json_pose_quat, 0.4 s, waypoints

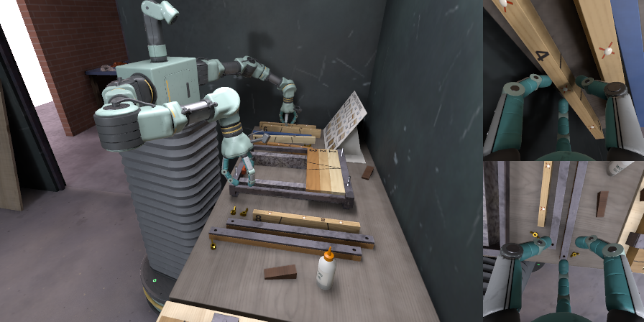R 482 -217 220, 24 0 -97, -11 -99 -3, 44, tips 0 -30 147, 26 15 146, -26 15 147. L 339 742 46, -2 14 -99, 14 -98 -14, 44, tips 0 30 147, 26 -15 147, -26 -15 146. Base. Camera 779 -850 663, -39 79 -48, 91 42 -3
{"right": {"position": [0.482, -0.217, 0.220], "rotation": [0.006, -0.991, 0.058, -0.122], "gripper": 0.044, "thumb": [0.000, -0.030, 0.147], "index": [0.026, 0.015, 0.146], "middle": [-0.026, 0.015, 0.147]}, "left": {"position": [0.339, 0.742, 0.046], "rotation": [0.069, -0.995, -0.070, 0.006], "gripper": 0.044, "thumb": [0.000, 0.030, 0.147], "index": [0.026, -0.015, 0.147], "middle": [-0.026, -0.015, 0.146]}, "base": [0.000, 0.000, 0.000]}

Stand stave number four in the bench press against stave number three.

{"right": {"rotation": [0.006, -0.991, 0.058, -0.121], "index": [0.025, 0.014, 0.146]}, "left": {"position": [0.339, 0.743, 0.040], "rotation": [0.070, -0.995, -0.071, 0.005], "thumb": [0.000, 0.030, 0.146], "middle": [-0.027, -0.015, 0.146]}}
